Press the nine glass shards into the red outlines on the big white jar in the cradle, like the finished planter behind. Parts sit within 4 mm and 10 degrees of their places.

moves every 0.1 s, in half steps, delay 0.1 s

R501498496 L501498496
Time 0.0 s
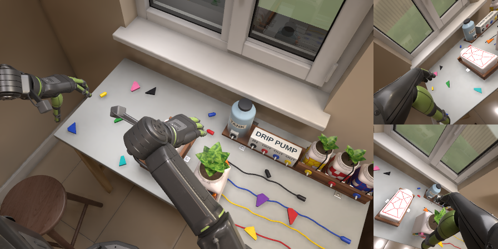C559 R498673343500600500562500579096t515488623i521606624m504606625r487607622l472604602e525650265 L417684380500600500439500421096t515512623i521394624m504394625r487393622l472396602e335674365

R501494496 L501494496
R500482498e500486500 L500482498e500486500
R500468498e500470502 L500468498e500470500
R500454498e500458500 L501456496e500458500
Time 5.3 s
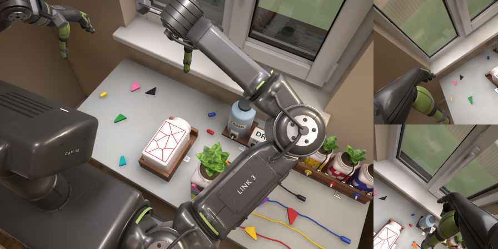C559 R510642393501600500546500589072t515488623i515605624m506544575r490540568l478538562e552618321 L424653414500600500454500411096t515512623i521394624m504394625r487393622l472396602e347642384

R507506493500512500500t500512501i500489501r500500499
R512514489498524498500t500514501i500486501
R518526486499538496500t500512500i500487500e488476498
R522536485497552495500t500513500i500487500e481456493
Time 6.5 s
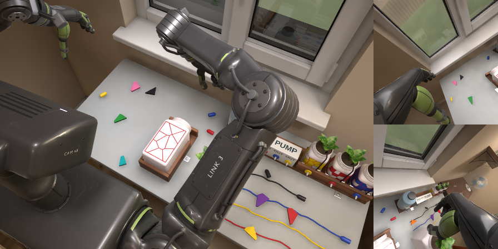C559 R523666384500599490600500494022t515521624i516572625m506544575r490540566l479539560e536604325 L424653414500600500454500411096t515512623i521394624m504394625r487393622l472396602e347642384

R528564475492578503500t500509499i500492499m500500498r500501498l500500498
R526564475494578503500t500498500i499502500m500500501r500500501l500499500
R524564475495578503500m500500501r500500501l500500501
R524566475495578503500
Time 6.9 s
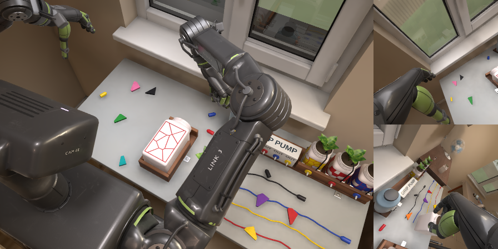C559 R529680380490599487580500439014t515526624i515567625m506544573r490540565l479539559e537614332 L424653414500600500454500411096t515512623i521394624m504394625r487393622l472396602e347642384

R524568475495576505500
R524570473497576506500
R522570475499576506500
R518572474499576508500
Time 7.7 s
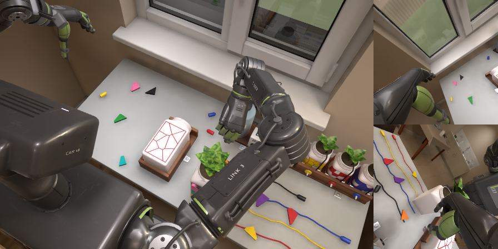C559 R537712370475597505478500402020t515522624i515571625m506544574r490540566l479539560e554637325 L424653414500600500454500411096t515512623i521394624m504394625r487393622l472396602e346642384

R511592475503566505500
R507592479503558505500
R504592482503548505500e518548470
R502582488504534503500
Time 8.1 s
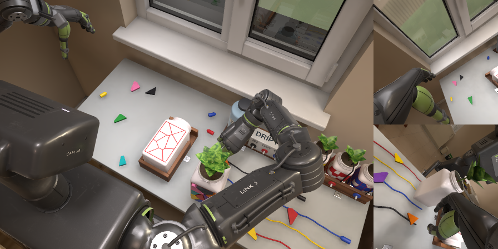C559 R539732366478596519435500424020t515522624i515571625m506544574r490540566l479539560e563648315 L424653414500600500454500411096t515512623i521394624m504394625r487393622l472396602e346642384

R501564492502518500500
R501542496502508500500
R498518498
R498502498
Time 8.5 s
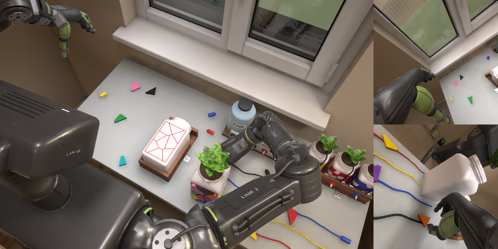C559 R539746365480595524423500436020t515522624i515571625m506544574r490540566l479539560e564656313 L424653414500600500454500411096t515512623i521394624m504394625r487393622l472396602e347642384

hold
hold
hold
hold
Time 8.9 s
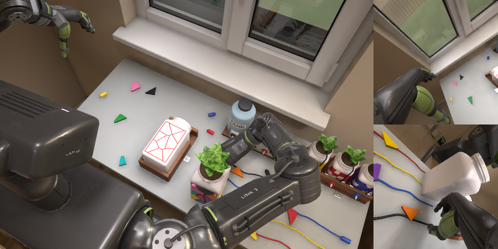C559 R539747365480595524423500436020t515522624i515571625m506544574r490540566l479539560e564657313 L424653414500600500454500411096t515512623i521394624m504394625r487393622l472396602e347642384

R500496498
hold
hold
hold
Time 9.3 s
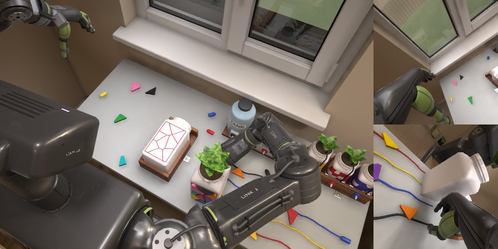C559 R539747365480595524423500436020t515522624i515571625m506544574r490540566l479539560e564656313 L424653414500600500454500411096t515512623i521394624m504394625r487393622l472396602e347642384

R505494493496500497500
R512490489493498493500
R523490483487498488500e500500502
R531492478482496485500e497504504
R538498471478496483500e495506509
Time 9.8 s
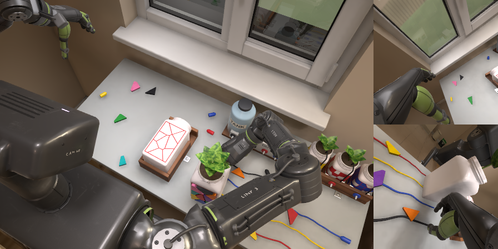C559 R542745363485597519423500436020t515522624i515571625m506544574r490540566l479539560e564655313 L424653414500600500454500411096t515512623i521394624m504394625r487393622l472396602e347642384

R538500471476496481500e490502513
R532504476480498483500e490506515
R522506485486498486500
R512506489
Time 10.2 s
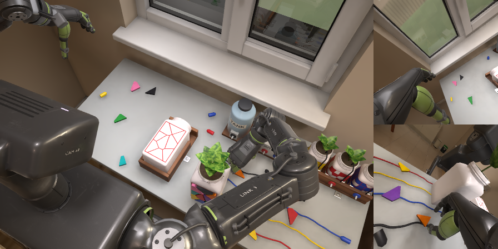C559 R550746357497600503425500434020t515522624i515571625m506544574r490540566l479539560e563656315 L424653414500600500454500411096t515512623i521394624m504394625r487393622l472396602e346642384

hold
hold
hold
hold
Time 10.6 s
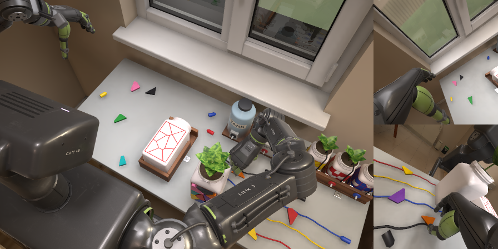C559 R552747356500600500425500433020t515522624i515571625m506544574r490540566l479539560e562656316 L424653414500600500454500411096t515512623i521394624m504394625r487393622l472396602e346642384

hold
R498500498
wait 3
R500500498
R504504499
R506506499
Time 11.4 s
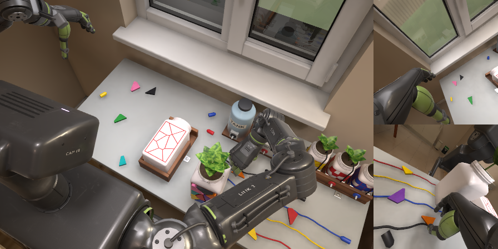C559 R552747356500600500425500433020t515522624i515571625m506544574r490540566l479539560e562657316 L424653414500600500454500411096t515512623i521394624m504394625r487393622l472396602e346642384

R506508499
R506508499500500502500
R504508499
R506508499
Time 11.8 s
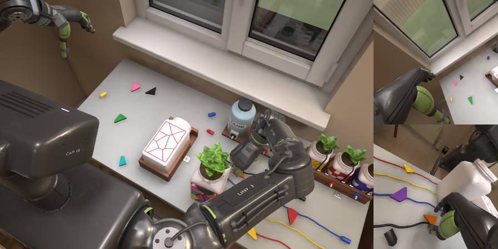C559 R553749356499600500425499433020t515522624i515571625m506544574r490540566l479539560e561659316 L424653414500600500454500411096t515512623i521394624m504394625r487393622l472396602e346642384

R506508499
R502506500500502500500
R496506499
R494506499500500500500
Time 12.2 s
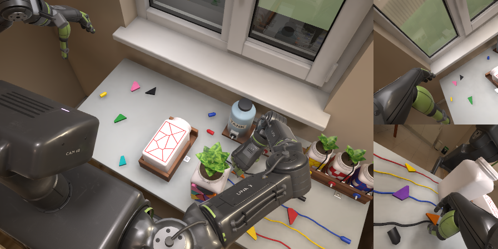C559 R554751356499600499425499434020t515522624i515571625m506544574r490540566l479539560e560661317 L424653414500600500454500411096t515512623i521394624m504394625r487393622l472396602e346642384

R494508497
R494508497
R494506497
R494506499
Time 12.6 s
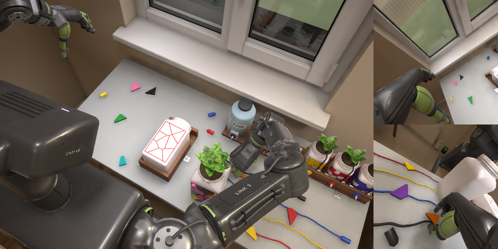C559 R553753356499600499425499434020t515522624i515571625m506544574r490540566l479539560e560662318 L424653414500600500454500411096t515512623i521394624m504394625r487393622l472396602e346642384

R494506499
R494504499
R494504497
R494504497
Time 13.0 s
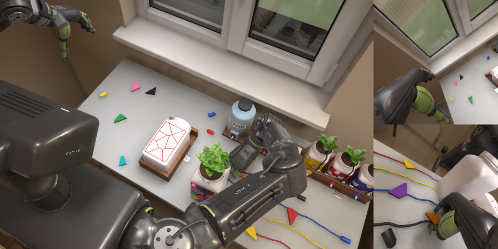C559 R552755356499600499425499434020t515522624i515571625m506544574r490540566l479539560e559663318 L424653414500600500454500411096t515512623i521394624m504394625r487393622l472396602e346642384

R496506497
R500498498
hold
hold
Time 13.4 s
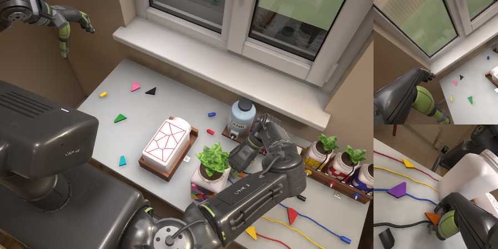C559 R551755356499600499425499434020t516522624i515571625m506544574r490540566l479539560e559663318 L424653414500600500454500411096t515512623i521394624m504394625r487393622l472396602e346642384

hold
hold
Rt499501500
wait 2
R500500498t500503500i500498500
Rt500504500i500496500
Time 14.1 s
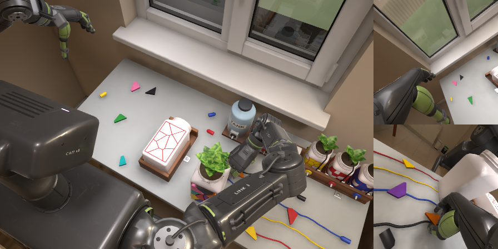C559 R551755356499600499425499434020t515523624i515571625m506544574r490540566l479539560e559663318 L424653414500600500454500411096t515512623i521394624m504394625r487393622l472396602e346642384

hold
Rt500504500i500496500
Rt500504500i500496500
Rt500504500i500496500
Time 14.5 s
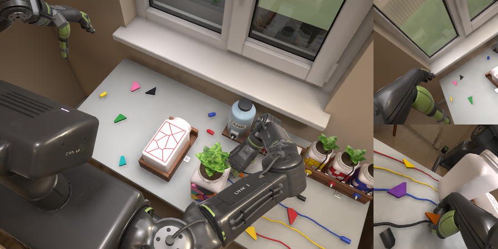C559 R551755357499600500425499434015t515525624i515567625m506544574r490540566l479539560e559663318 L424653414500600500454500411096t515512623i521394624m504394625r487393622l472396602e346642384

Rt500499500i500496500
Ri500496500
Ri500496500
Rt500503499i500498499l500500499
Rm500500498r500500498l500500498
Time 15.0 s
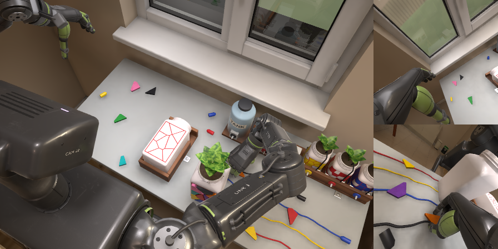C559 R551755356499600499425499434012t515526624i515562626m506544574r490540566l479539560e559663318 L424653414500600500454500411096t515512623i521394624m504394625r487393622l472396602e346642384

Rt500505500m500500497
Rt501504500i500498500r500500497l501500498
Rm500500498r500501498
hold
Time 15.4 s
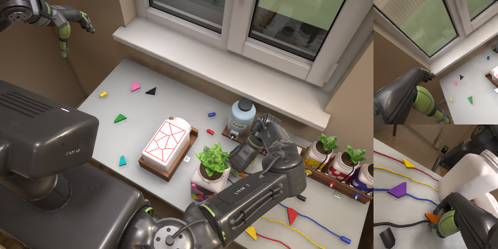C559 R551755357499600500425499434011t515527624i515563625m506544572r490540563l479539558e559663318 L424653414500600500454500411096t515512623i521394624m504394625r487393622l472396602e346642384

hold
R499488496
R498474498
R500450500500498500500
R499428504
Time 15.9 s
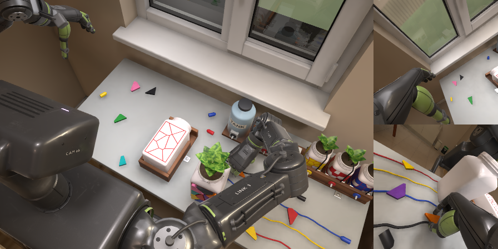C559 R551753356499600499425499434011t515527624i515563626m506544571r490541563l479539557e560661318 L424653414500600500454500411096t515512623i521394624m504394625r487393622l472396602e346642384

R494404511500492500500
R489390521500484500500
R482388532500476500500
R472392541500468500500
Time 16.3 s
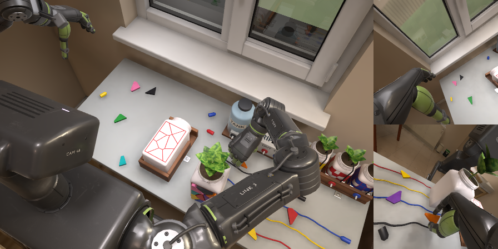C559 R550734359499600500430499429011t515527624i515563626m506544571r490541563l479539557e562650316 L424653414500600500454500411096t515512623i521394624m504394625r487393622l472396602e346642384

R461402547498458500500
R451412550498450500500e447458561
R441426548500442500500e438462566
R433440547500438500500e431466561
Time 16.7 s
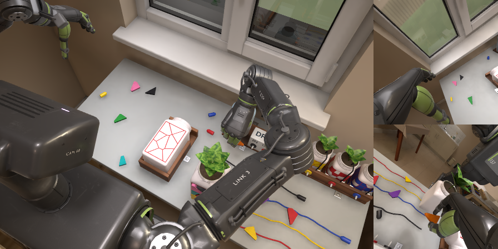C559 R542713369499600499454499411011t515527624i515563626m506544571r490541563l479539557e555640325 L424653414500600500454500411096t515512623i521394624m504394625r487393622l472396602e346642384

R424456540500436500500
R417470533500434500500
R412486524500432502500
R407498516500432502500
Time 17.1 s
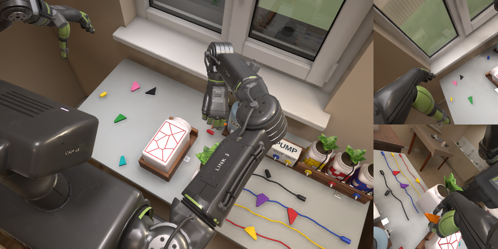C559 R526703379500600498500498400011t515527624i515563626m506544571r490541563l479539557e541634337 L424653414500600500454500411096t515512623i521394624m504394625r487393622l472396602e346642384

R406516505502436500500
R405532499502440500500
R418548491500450500500e454536528
R435560487500460502500e473562521
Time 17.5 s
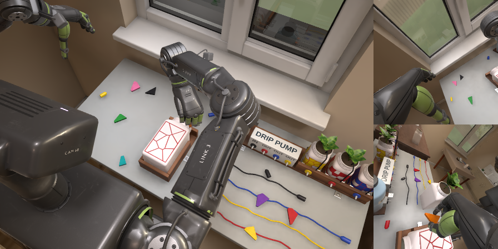C559 R506706381501600499546498411011t515527624i515563626m506544571r490541563l479539557e528633345 L424653414500600500454500411096t515512623i521394624m504394625r487393622l472396602e347642384

R459558488502476502500t499503499i500497499l500500499e488574515
R479550491502488500500e495566507
R495536495e495542503
R499524496e498532500
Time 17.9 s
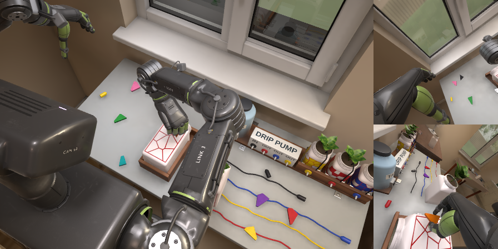C559 R496718380501600499563499423011t514527624i515562625m506544571r490541563l479539556e524647348 L424653414500600500454500411096t515512623i521394624m504394625r487393622l472396602e347642384

R500506498
hold
hold
hold
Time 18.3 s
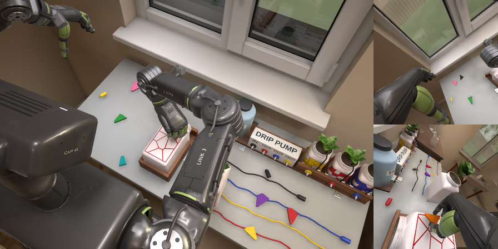C559 R496722380501600499564499423011t514527624i515562625m506544571r490541563l479539556e524651348 L424653414500600500454500411096t515512623i521394624m504394625r487393622l472396602e347642384

hold
hold
R503498496
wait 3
R500498498498500500500
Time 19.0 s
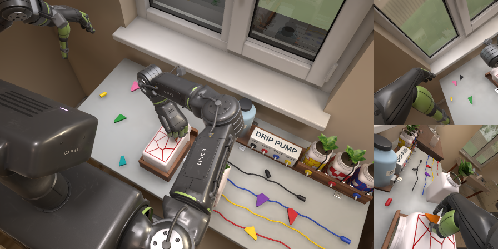C559 R496722380501600499564499423011t514527624i515562625m506544571r490541563l479539556e524651347 L424653414500600500454500411096t515512623i521394624m504394625r487393622l472396602e347642384

R502500502494500499500t501504500
R501502504490500497500e481524505
R503502505491500495500
R503504505491502495500
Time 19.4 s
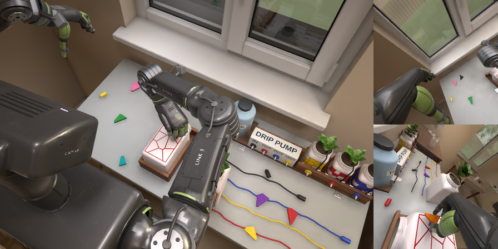C559 R496722381502600494563494423011t515527625i515562625m506544571r490541563l479539556e522653348 L424653414500600500454500411096t515512623i521394624m504394625r487393622l472396602e347642384

R503502506490502497500
R501504504492500497500e473504506
R502504500496500497500e479502507
R502506498
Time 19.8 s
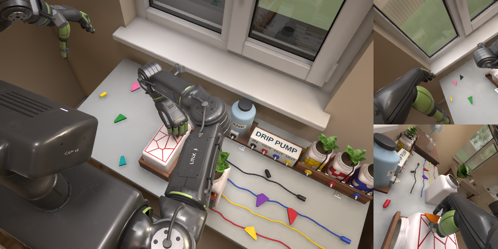C559 R497723382505599487563487423011t515528625i515563625m506544571r490541563l479539556e517655350 L424653414500600500454500411096t515512623i521394624m504394625r487393622l472396602e347642385

R503508496
R502504498
R500504498
R500504498
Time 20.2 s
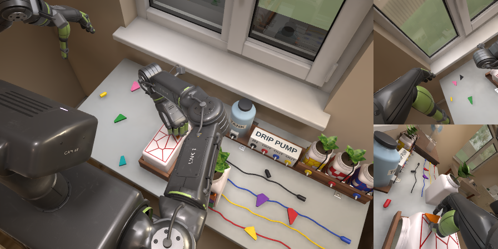C559 R497725382505599487562487423011t515528625i515563625m506544571r490541563l479539556e516656350 L424653414500600500454500411096t515512623i521394624m504394625r487393622l472396602e347642384

R501502496
R501502496
R501504496
hold
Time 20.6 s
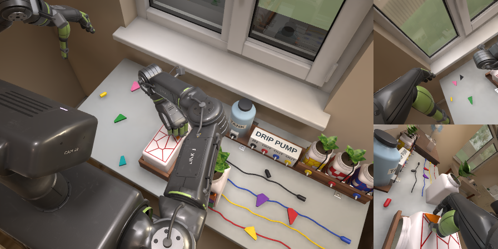C559 R497726382505599487562487423011t515528625i515563625m506544571r490541563l479539556e516656350 L424653414500600500454500411096t515512623i521394624m504394625r487393622l472396602e347642384

R500502498
R500502498e498514498
R501504496
R503504496
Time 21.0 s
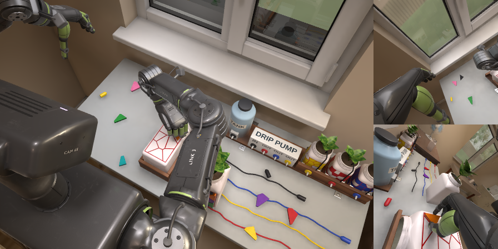C559 R497727382505599487562487423011t515528625i515563625m506544571r490541563l479539556e516658350 L424653414500600500454500411096t515512623i521394624m504394625r487393622l472396602e347642384

hold
R501498496
hold
hold
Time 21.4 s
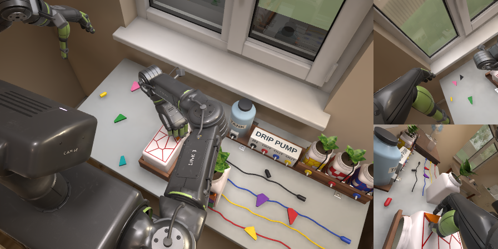C559 R497727382505599488562487423011t515528625i515563625m506544571r490541563l479539556e516658350 L424653414500600500454500411096t515512623i521394624m504394625r487393622l472396602e347642384

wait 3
R501498496502500502500
R503498494510498503500
R503500490513496506500e534502488
R501498490515496506500e536508485
